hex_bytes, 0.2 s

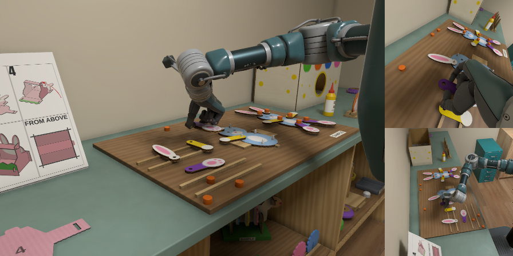R 17 254 826, -25 94 23, 67 0 74, 12, tips 18 28 106, 18 65 108, 6 45 63, -10 42 56, -22 41 51. Base. Camera 312, 0 30 95, 100 -1 0

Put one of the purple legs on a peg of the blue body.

61B9507447438089C2FFF80080080080080080080080080080380E7F27F7810802800800800
